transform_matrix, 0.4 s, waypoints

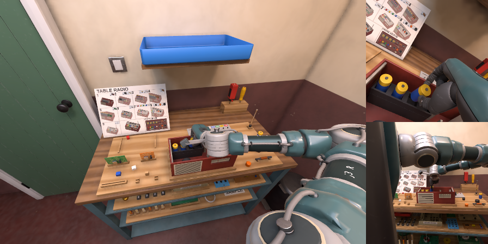R 481 -312 147, 34 1 -94, 88 -37 31, 11, tips 15 29 124, 16 65 125, 6 45 62, -10 43 56, -22 42 51. Base. Head -31 40. Camera 125 -49 629, 66 -39 -64, -51 -86 0
matrix: 0.346 0.876 0.336 0.481 0.928 -0.372 0.014 -0.312 0.137 0.307 -0.942 0.147; gripper: 0.011; thumb: 0.015 0.029 0.124; index: 0.016 0.065 0.125; middle: 0.006 0.045 0.062; ring: -0.010 0.043 0.056; little: -0.022 0.042 0.051
base: 0.000 0.000 0.000
head: -0.532 0.694

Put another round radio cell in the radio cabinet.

matrix: 0.344 0.879 0.331 0.481 0.929 -0.370 0.014 -0.312 0.135 0.302 -0.944 0.141; gripper: 0.000; thumb: 0.016 0.040 0.122; index: 0.017 0.054 0.122; little: -0.021 0.040 0.052
